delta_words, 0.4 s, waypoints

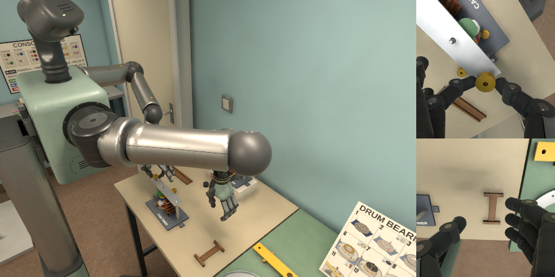R 47 751 701, -1 100 0, 71 1 -70, 51, tips 0 -35 145, 23 34 147, 0 34 147, -23 34 147. L -242 782 938, 0 100 -1, -99 0 11, 22, tips 0 21 144, 23 -79 145, 0 -19 146, -23 -80 145. Base. Camera 939, 0 53 85, 100 0 0

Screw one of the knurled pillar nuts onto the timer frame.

R right 0 open 1t500500500i500500500m500500500r500500500 L down 4 tipaway 1 close 15t500493498i500500500m500512496r500500500 B499500500
